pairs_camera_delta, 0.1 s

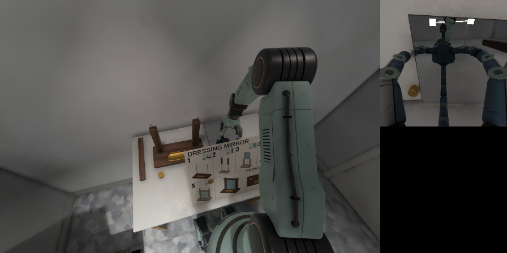R 226 34 879, -1 60 80, -95 -25 18, 141, tips 0 -78 147, 68 39 146, -68 39 147. Base. Camera 758, 0 -60 -80

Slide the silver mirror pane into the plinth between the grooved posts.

position x=+0 y=+0 z=-2 rotation rx=-0.2 ry=+0.3 rz=-0.4 grip=-6 index index_x=-4 index_y=-4 index_z=+2 middle middle_x=+4 middle_y=-1 middle_z=+1
